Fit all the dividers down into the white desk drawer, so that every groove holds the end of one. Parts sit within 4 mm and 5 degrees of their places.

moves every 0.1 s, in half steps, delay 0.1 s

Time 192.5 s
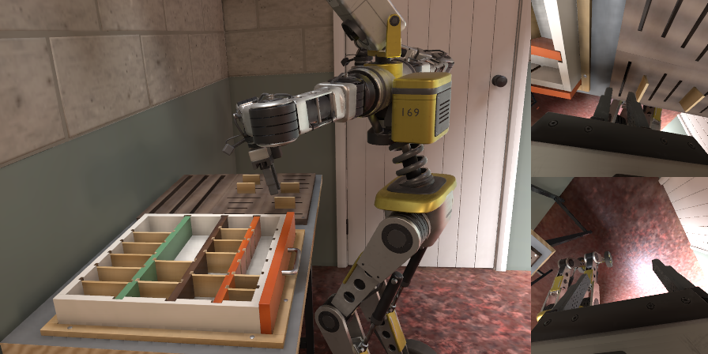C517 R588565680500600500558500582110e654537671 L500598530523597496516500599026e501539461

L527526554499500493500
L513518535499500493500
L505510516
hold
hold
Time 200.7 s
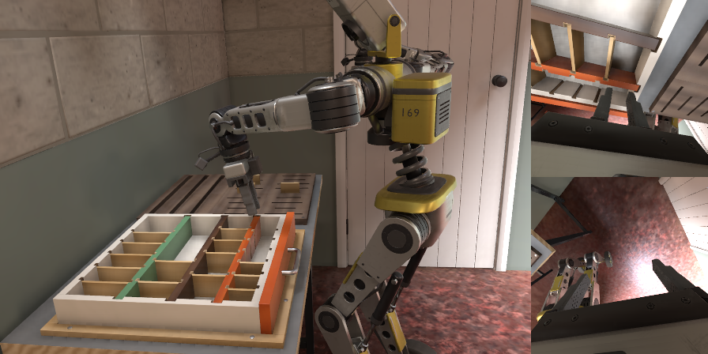C517 R588565680500600500558500582110e654537671 L487598499522598496517501599026e527532450

L504500612503500504500
L507500611503500504500
L509500611502498505500
L518500611502498505500
L526502609
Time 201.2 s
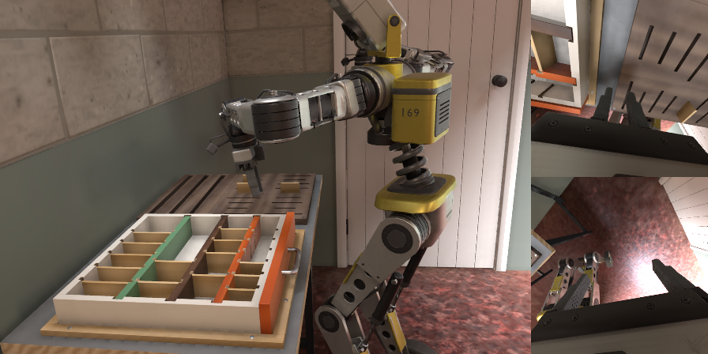C517 R588565680500600500558500582110e654537671 L488597527518598496517500599026e502538461

L537502603503500504500e417522584
L548500598502500505500e423518592
L561500591502500505500e431516603
L569504586503500504500e440518611
L561514584503498504500
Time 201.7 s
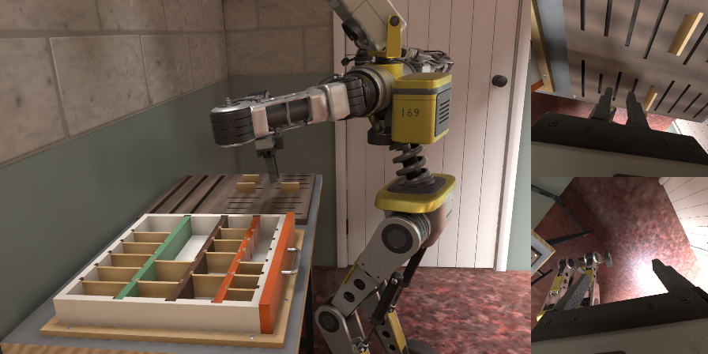C517 R588565680500600500558500582110e654537671 L502598557513599497517501599026e479544485

L546524581503498504500
L528526561501500503500
L513520539501500503500
L504510518
L502504505502500501500
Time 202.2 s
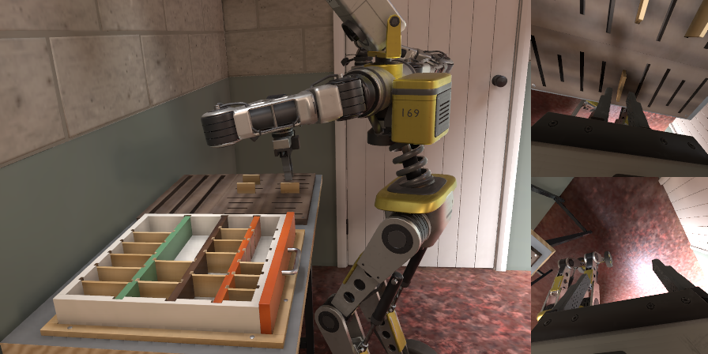C517 R588565680500600500558500582110e654537671 L511603573510599498516501599026e471550510

hold
hold
L499514497
L501528498
L500532500
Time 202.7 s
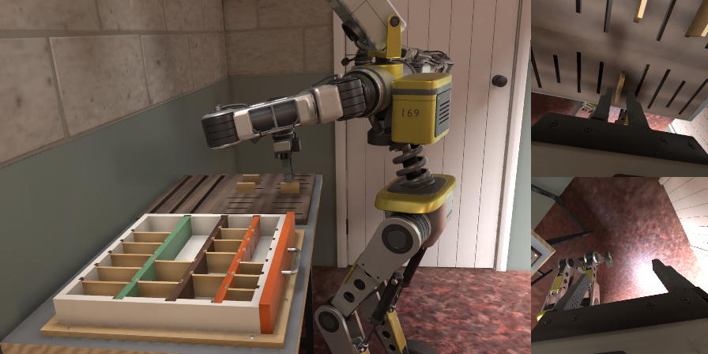C517 R588565680500600500558500582110e654537671 L511606573510600498516500599026e471551511

L500530500
L500522500
L500512500
hold
hold
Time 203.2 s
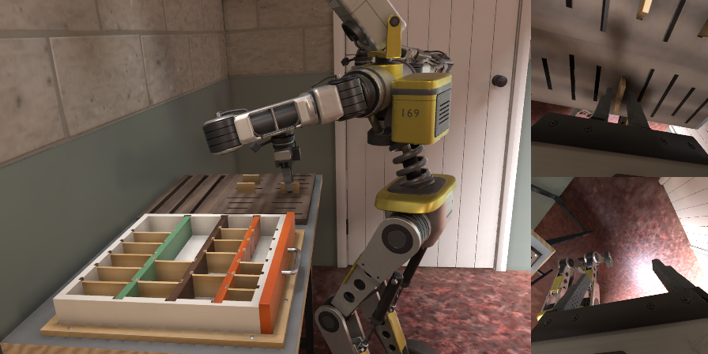C517 R588565680500600500558500582110e654537671 L511611573510600498516500599026e472554510

L500500500500500500474
hold
hold
hold
L500498500
L500490500
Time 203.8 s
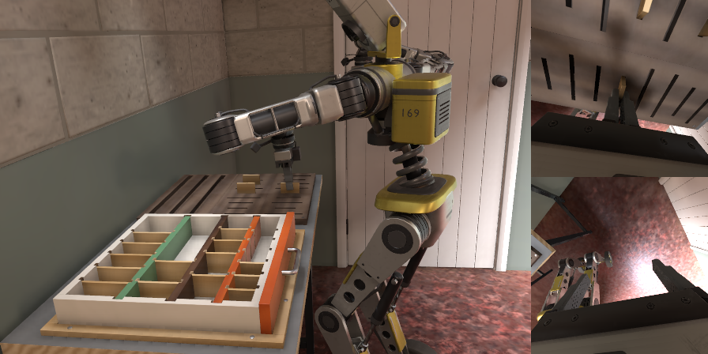C517 R588565680500600500558500582110e654537671 L511611573510600498516500599005e472554510

L500478500
L498462499
L497446498
L493436484
L485432466e503454458
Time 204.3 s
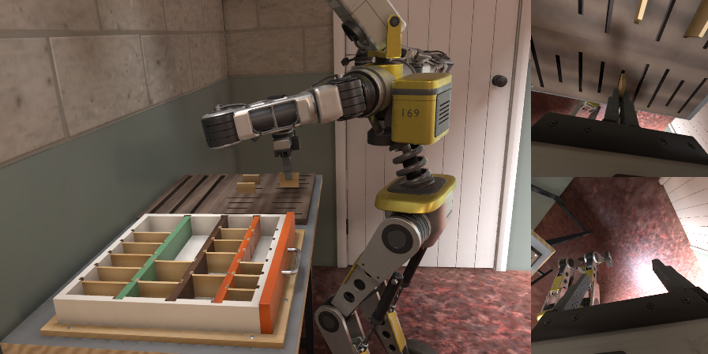C517 R588565680500600500558500582110e654537671 L511603573510600499516500599005e471550510

L465446448
L447466434
L436484425
L429496422
L431500418
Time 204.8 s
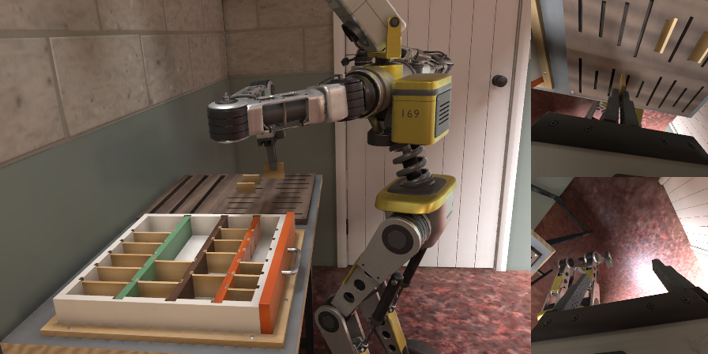C517 R588565680500600500558500582110e654538671 L498591556510599499516500599005e477542489

L439500413
L451500406
L463500402
L475500397
L483500394
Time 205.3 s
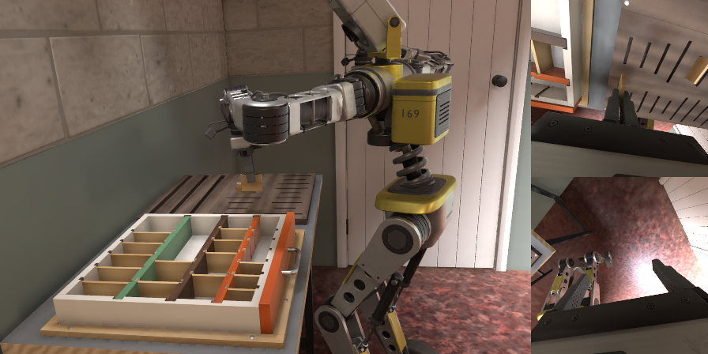C517 R588565680500600500558500582110e654538671 L484591531510599499516500599005e497539464

L492500395
L499500394
L507500394e602490465
L511500394
L515502396
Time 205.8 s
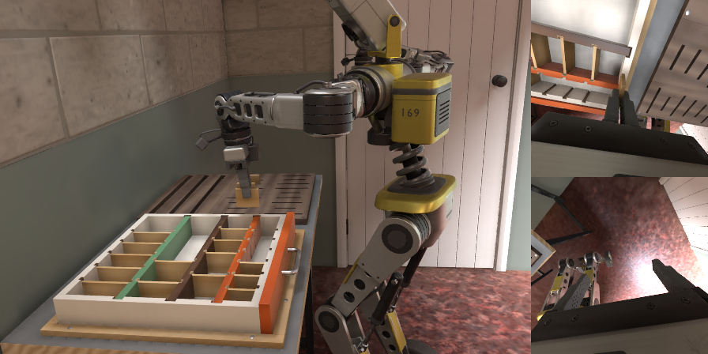C517 R588565680500600500558500582110e654537671 L483591502510600499516499599005e524534450

L517502395
L516500394e579496498
L516500394500502500500e570498502
L513502399e555500503
L511504410e544500504
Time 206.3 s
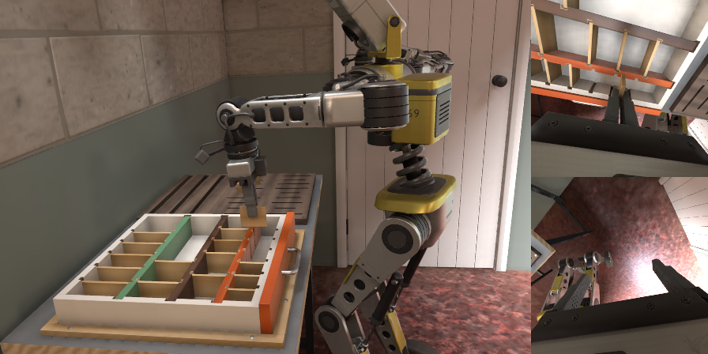C517 R588565680500600500558500582110e654538671 L488591473510600499517499599005e548533448

L507508435
L502508460
L499504481
L499502493
hold
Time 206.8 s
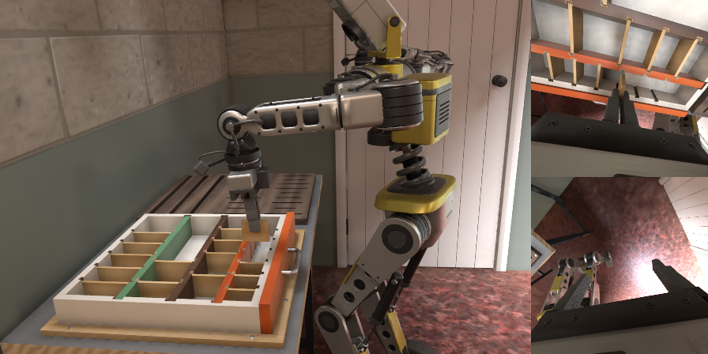C517 R588565680500600500558500582110e654538671 L489593460510600499517499599005e554533449

hold
L499512502
L501524503
L502526501
L500524500
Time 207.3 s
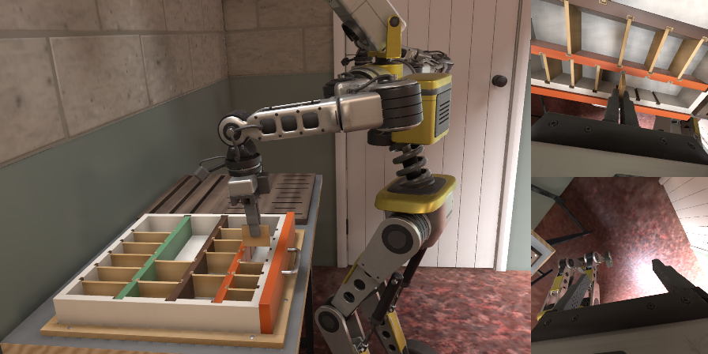C517 R588565680500600500558500582110e654538671 L489596460510600499517500599005e554533449

L498532499
L500542500
L500544500e497514498
L500542500e497514498
L500534500e494510499
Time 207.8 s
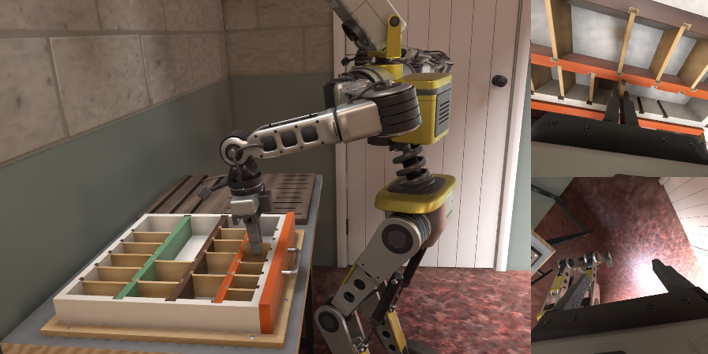C517 R588565680500600500558500582110e654537671 L489606460510600499517499599005e553535448

L500522500
L500510500
hold
hold
L500502500500500500521
hold
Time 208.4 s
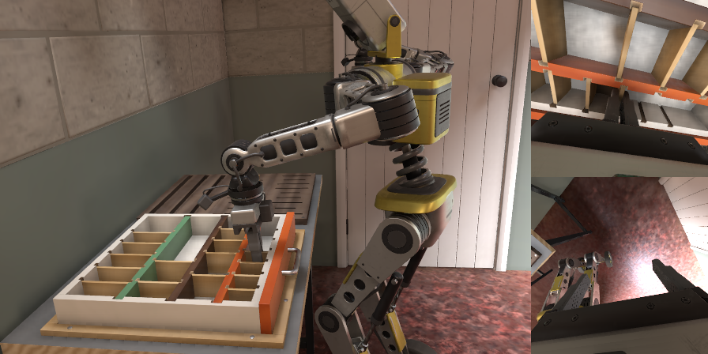C517 R588565680500600500558500582110e654537671 L489610460510600499517500599005e552536448

hold
hold
L500496500
L500488500
L500476500
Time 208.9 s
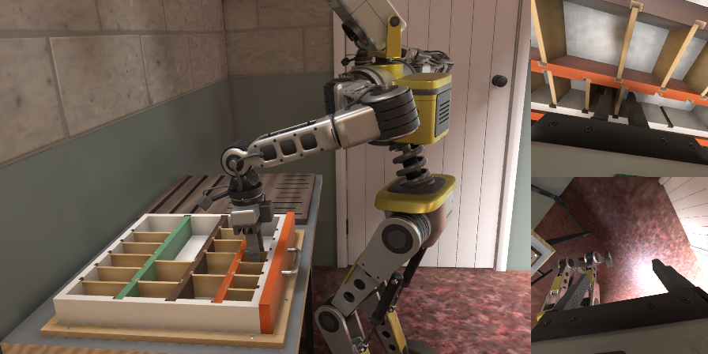C517 R588565680500600500558500582110e654537671 L489610460510600499517500599026e552536448

L500464500
L499456513
L496452539
L493462570499500502500e485500498
L490480595e465504497
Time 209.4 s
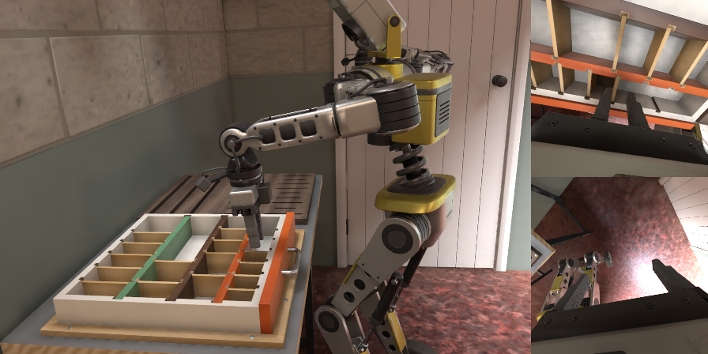C517 R588565680500600500558500582110e654537671 L488600464510600499517500599026e552533448

Re501496498 L488494608e446506495
L489500611e428508499
L490502613502500501500e421508502
L490500613
L488498612
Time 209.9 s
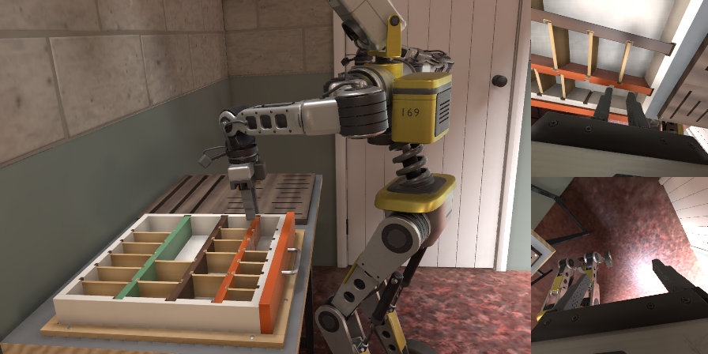C517 R588565680500600500558500582110e654537671 L486598492508600498517501598026e537535448

L489500611502498501500
L489502611
L489500611
L489500611501500503500
L490500611
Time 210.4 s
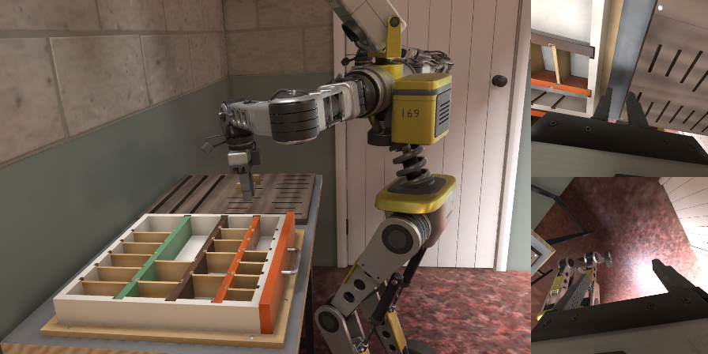C517 R588565680500600500558500582110e654538671 L483598523508600498517500599026e507538458

L490500613e399510586
L488500612502500501500e411504594
L488500612
L489502611502500501500
L491510607
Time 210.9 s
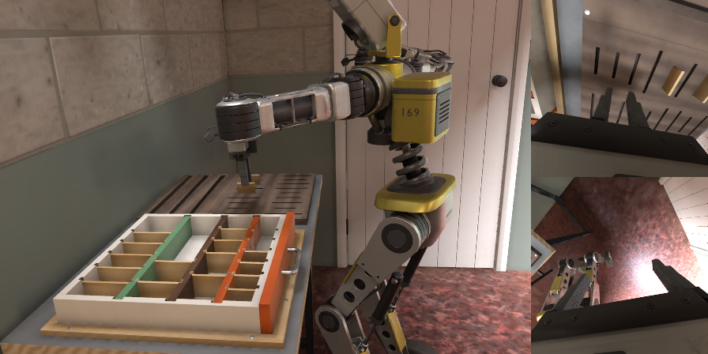C517 R588565680500600500558500582110e654537671 L480598553506600498517501599026e481541482

L492520601501500503500
L493526583
L493524553
L496516528502500501500
hold
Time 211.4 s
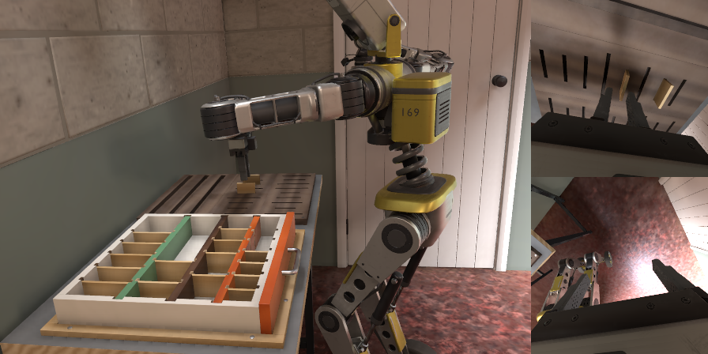C517 R588565680500600500558500582110e654537671 L478602576505600498516501599026e471545506

L501500503502500501500
hold
hold
L498514499
L500528500
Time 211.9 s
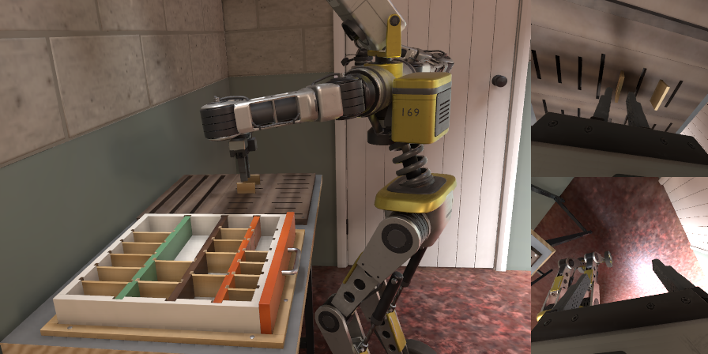C517 R588565680500600500558500582110e654537671 L478603579505600499516500599026e471545507

L501534498
L500530500e500504500
L500522500
L499512502
hold
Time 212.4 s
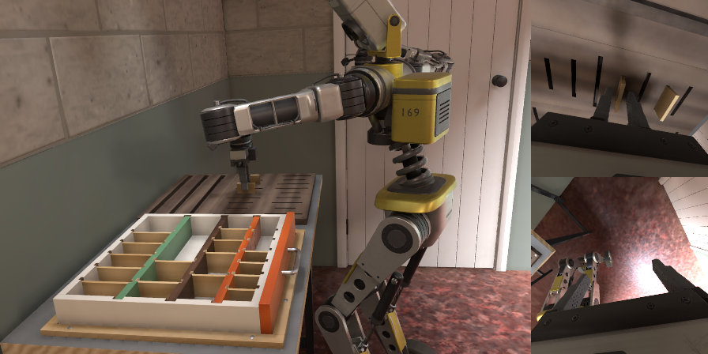C517 R588565680500600500558500582110e654537671 L478610579505600499516500599026e471547508

hold
L500500500500500500474
hold
hold
hold
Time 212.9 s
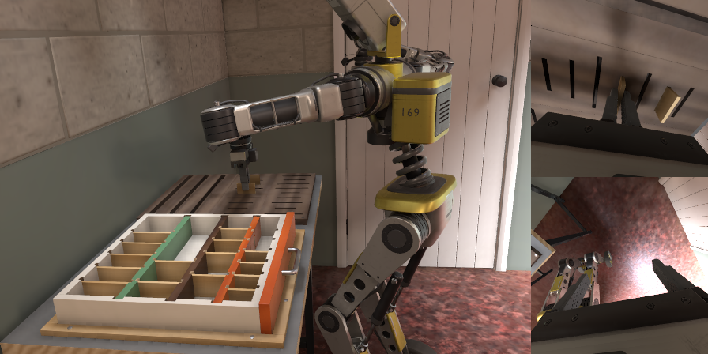C517 R588565680500600500558500582110e654537671 L478611579505600499516500599009e471547508

L500498500
L500490500
L500478500
L500460500
L500446496
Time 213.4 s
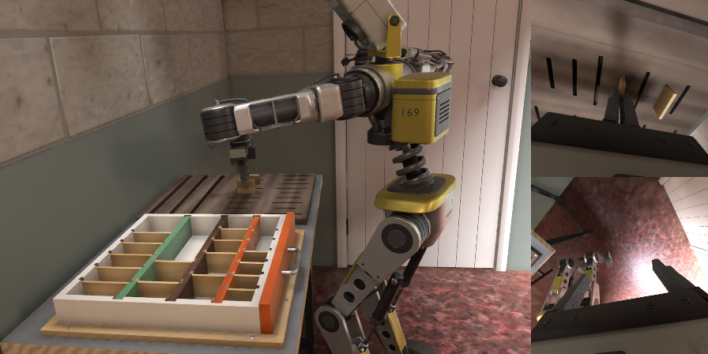C517 R588565680500600500558500582110e654537671 L478608579505600499516500599005e471547508

L503436483
L506434464
L507446438
L510464416
L512484404
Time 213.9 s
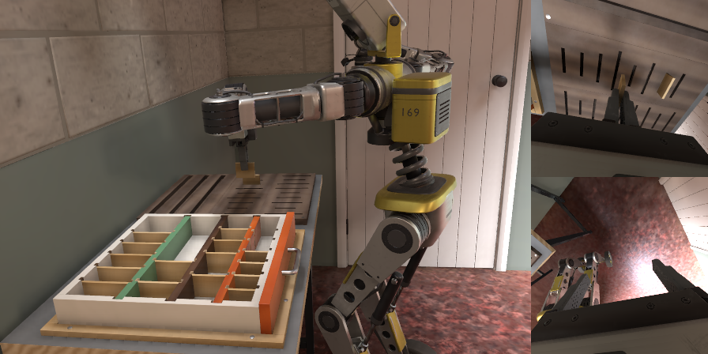C517 R588565680500600500558500582110e654537671 L479592568505600499516500599005e473541499

L513496399
L514500398
L514500398
L512500397
L512500397
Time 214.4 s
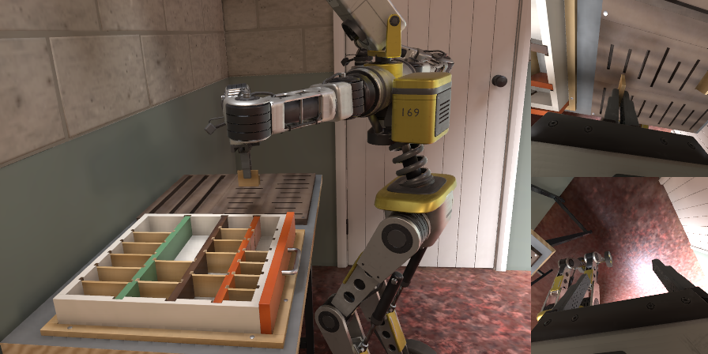C517 R588565680500600500558500582110e654537671 L482591543505600500516500599005e488539472

L512500397
L514500398e611498432
L514500398e616502443
L512500397e616502457
L513500395e616502469
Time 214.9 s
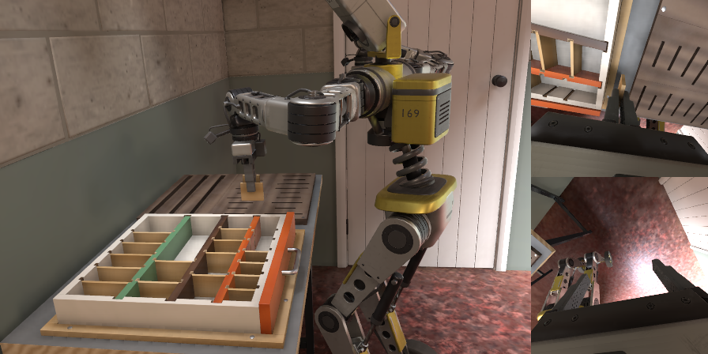C517 R588565680500600500558500582110e654538671 L485591515505600500516499599005e518538452

L512502397
L512500397500502500500
L512500397
L512502404e574502502
L512506413e556504506
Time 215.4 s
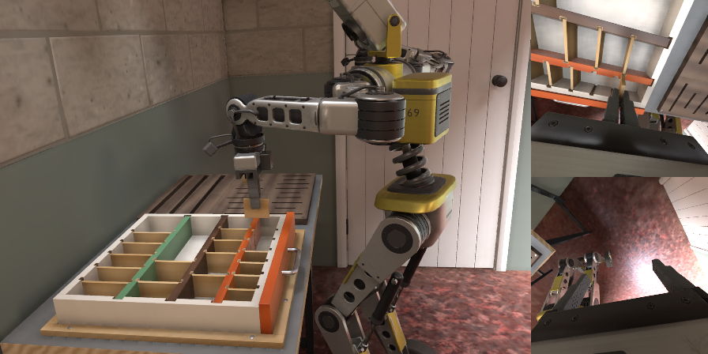C517 R588565680500600500558500582110e654537671 L489591484505600500517499599005e547538448

L508508436
L504508461
L501506482
L500502496
hold
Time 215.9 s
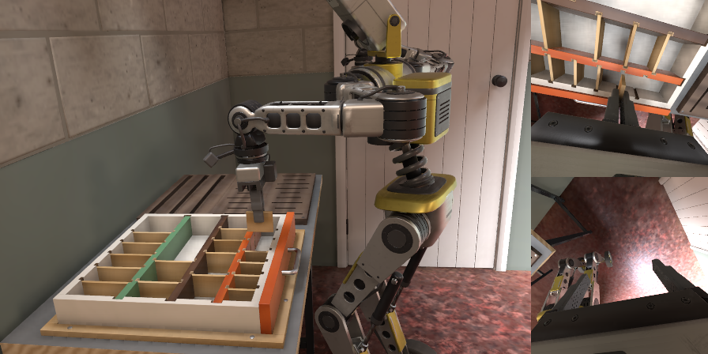C517 R588565680500600500558500582110e654537671 L491593472505600500517499599005e556538449

hold
L499512502
L500524500
L500526500
L500524500
L500532500
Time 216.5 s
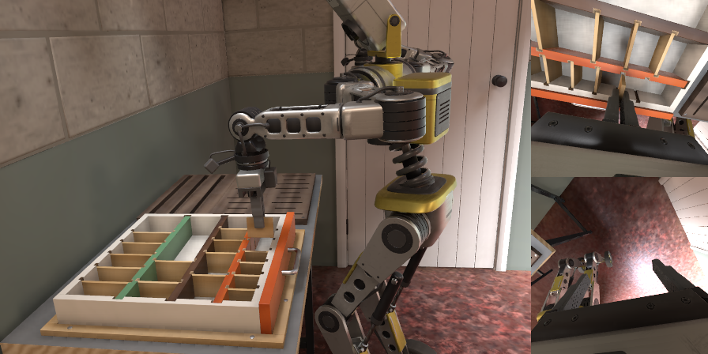C517 R588565680500600500558500582110e654537671 L491597472505600500517499599005e556538449

L500542500e497510498
Re497504501 L500544500e496514500
Re500498500 L500542500499500502500e496512500
L500532500
L500522500
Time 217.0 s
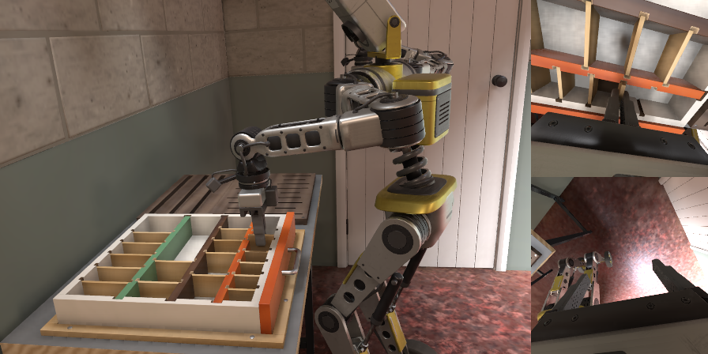C517 R588565680500600500558500582110e654537671 L491606472505600500517500599005e555540449

L500510500
hold
L500502500
hold
L500502500500500500521
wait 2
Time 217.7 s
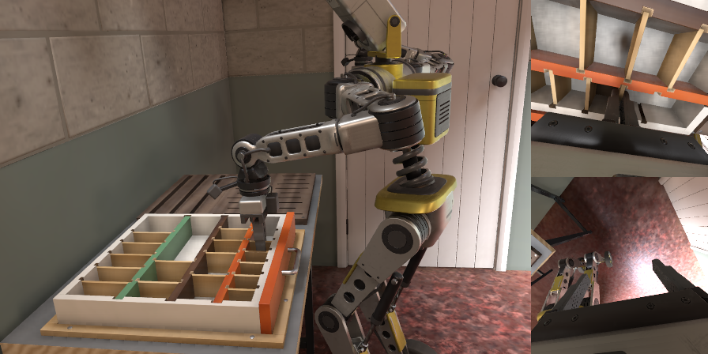C517 R588565680500600500558500582110e654537671 L490610472504600499517500599005e555541448

hold
L500498500
L500492500
L500482500
L500470500
L500460504
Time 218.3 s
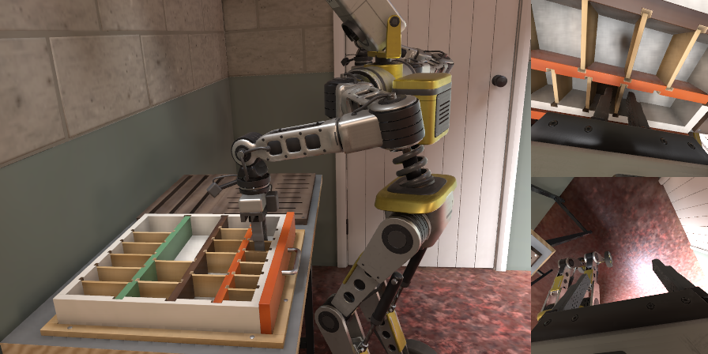C517 R588565680500600500558500582110e654537671 L490609472504600499517500599026e555540448

L497454526e494498499
L494456552e475500495
L490472579e453502494
L488488599500500500500e429504495
L485496609e409504499
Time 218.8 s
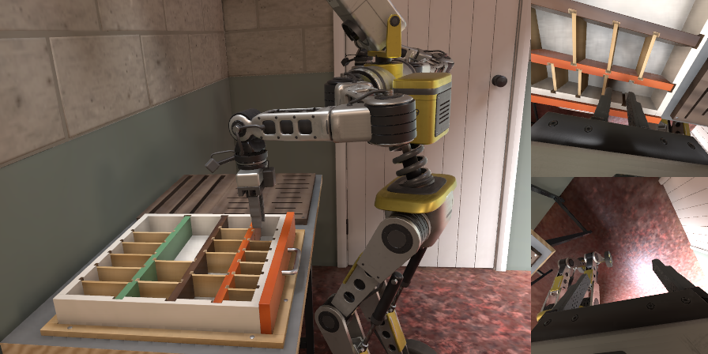C517 R588565680500600500558500582110e654537671 L490598480504600499517500599026e550539448

L487500610502500501500e400504506
L487502610
L488500608
L490500609502498501500
L491500610
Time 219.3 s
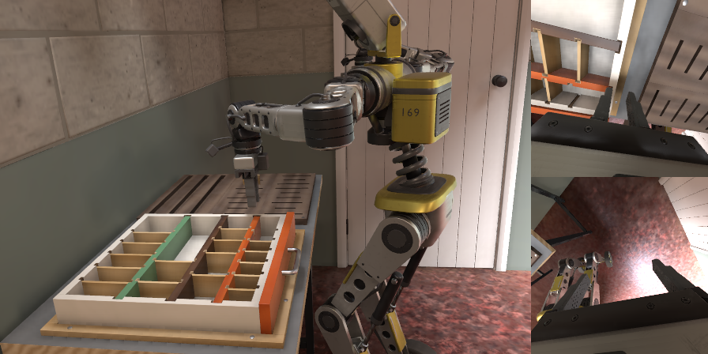C517 R588565680500600500558500582110e654537671 L486598512504600499517500598026e521540451

L491500610
L491500610501500503500
L494500609
L494500609
L494500609e418496606
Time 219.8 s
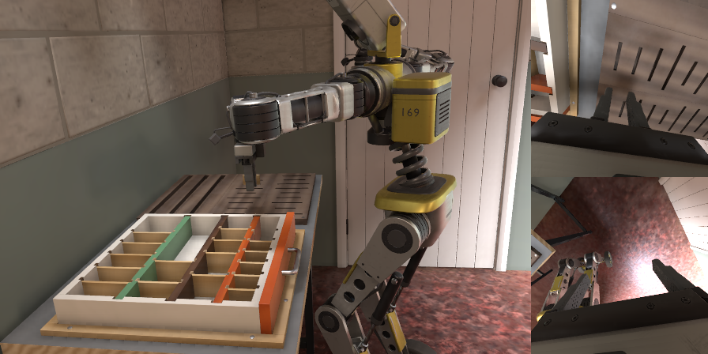C517 R588565680500600500558500582110e654537671 L484598542502600499517501599026e490539471

L494500609502500501500e431494608
L494500609e448494610
L496500610
L494500609
L495504607501500503500
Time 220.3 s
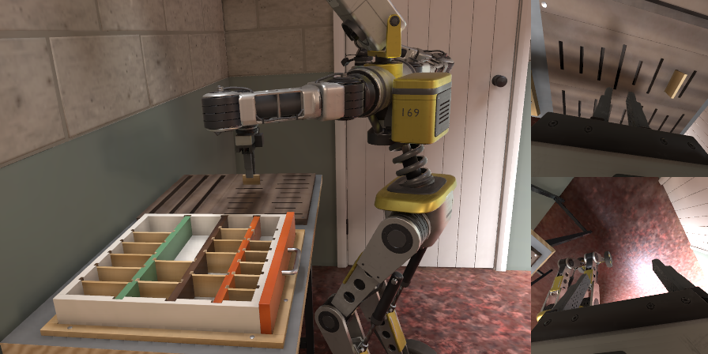C517 R588565680500600500558500582110e654537671 L483598569502600499516500599026e472538501

L494514602
L495524591
L495526566
L496520539
L497512517502500501500
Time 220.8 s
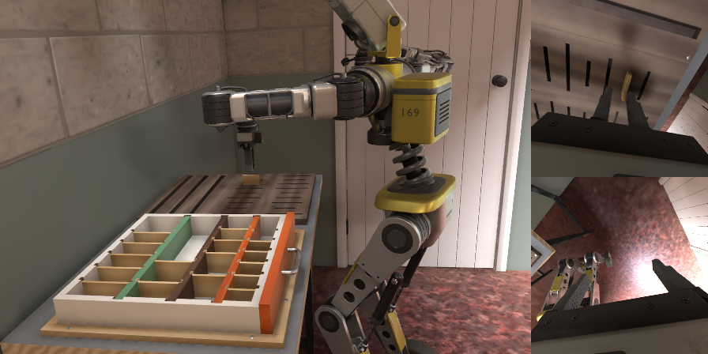C517 R588565680500600500558500582110e654537671 L481602597501600499516501599026e469541527

hold
hold
hold
L500512500
L500526500e500504500
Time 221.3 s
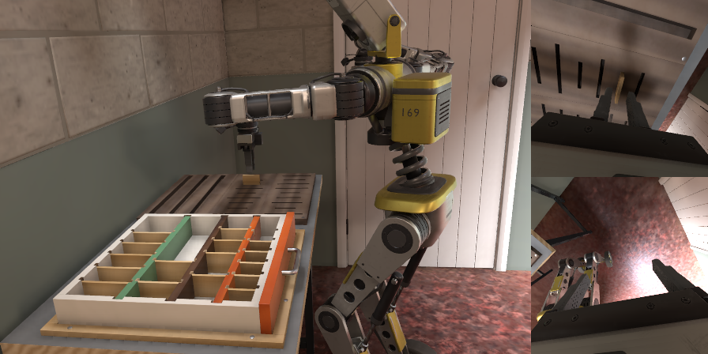C517 R588565680500600500558500582110e654537671 L481604599500600500516500599026e469542529

L501534498
L501530498
L500522500
L498512499
L500506500
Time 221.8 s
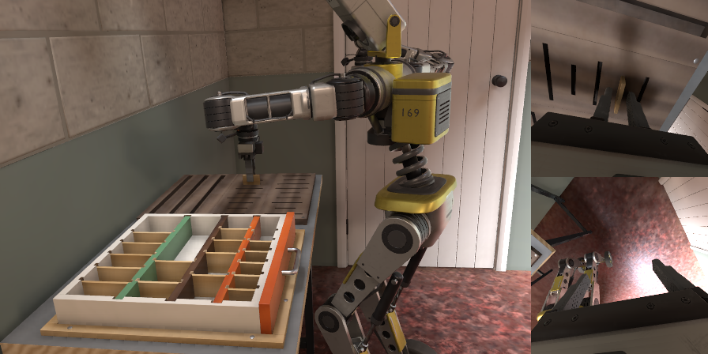C517 R588565680500600500558500582110e654537671 L481611599500600500516500599026e470544529

L500502500
hold
L500500500500500500474
hold
hold
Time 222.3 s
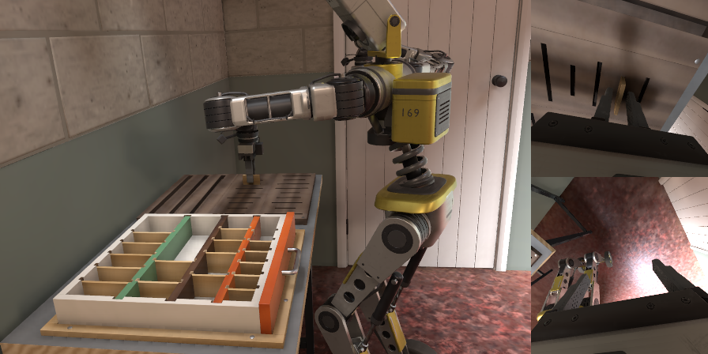C517 R588565680500600500558500582110e654537671 L481611599500600500516500599009e470545529

hold
L500498500
L500490500
L500478500
L500462500
L499446497
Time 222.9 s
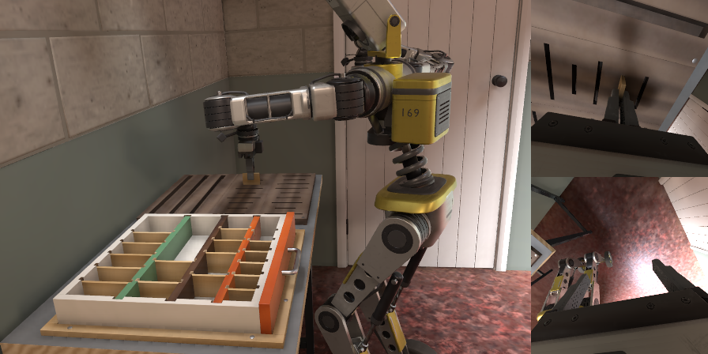C517 R588565680500600500558500582110e654537671 L481609599500600500516500599005e470544529

L502434480
L502430460
L501444429
L500466406e506480403
L499486392e516488394
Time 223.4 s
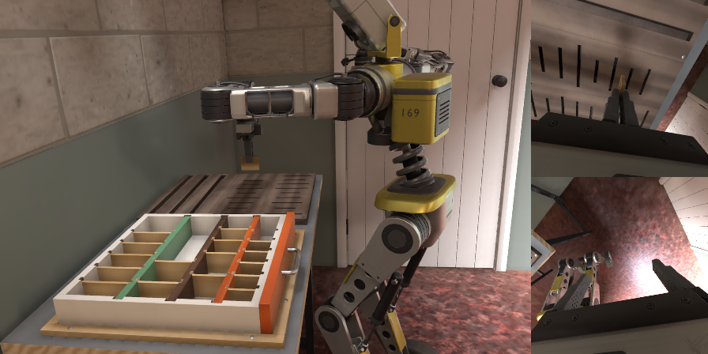C517 R588565680500600500558500582110e654537671 L481594593500600500516500599005e469537519

L498498389
L499502387
L499502387
L499500387
L499500387
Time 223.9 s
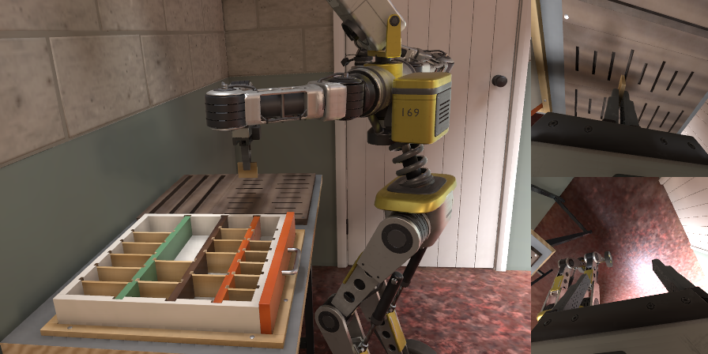C517 R588565680500600500558500582110e654537671 L481591560500600500516500599005e477537488

L501500388
L502500389
L505500388
L508500388
L511500389e622516437
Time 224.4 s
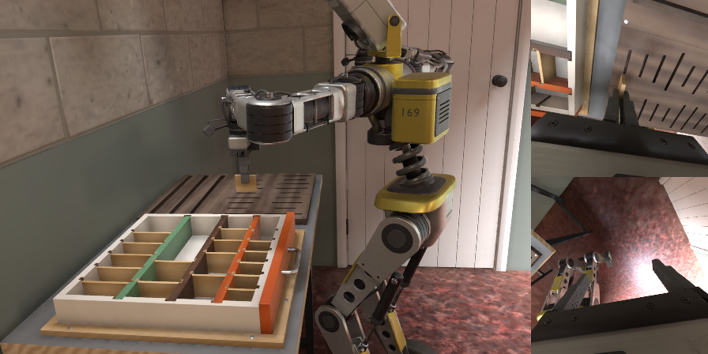C517 R588565680500600500558500582110e654537671 L481591533500600500516500599005e502539461

L517500391500502500500e626520451
L526502391e633516462
L533502392e632510477
L536502399e625506490
L533504408e607504500
